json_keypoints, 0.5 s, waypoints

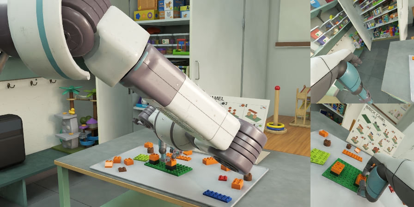R 686 -275 48, 5 -3 -100, 85 -52 6, 7, tips 24 38 133, 26 76 135, 9 56 79. L 682 237 465, 0 0 -100, -93 -37 0, 119, tips 22 14 152, 30 -130 154, 6 -130 154. Camera -559 -514 522, 96 23 -18, 24 -97 -1
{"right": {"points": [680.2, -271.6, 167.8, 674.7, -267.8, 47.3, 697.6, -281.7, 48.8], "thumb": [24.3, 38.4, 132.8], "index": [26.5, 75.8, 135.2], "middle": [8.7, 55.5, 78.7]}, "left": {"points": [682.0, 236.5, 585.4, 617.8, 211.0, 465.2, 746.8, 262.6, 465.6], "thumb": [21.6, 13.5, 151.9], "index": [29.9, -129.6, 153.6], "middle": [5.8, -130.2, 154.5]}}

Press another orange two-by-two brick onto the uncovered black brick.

{"right": {"points": [679.2, -272.1, 148.2, 676.4, -270.0, 27.8, 693.5, -280.4, 28.9], "thumb": [25.0, 44.8, 130.6], "index": [27.6, 69.2, 132.3], "middle": [8.7, 55.5, 78.6]}, "left": {"points": [682.8, 236.0, 585.2, 618.5, 210.5, 465.0, 747.5, 262.2, 465.4]}}
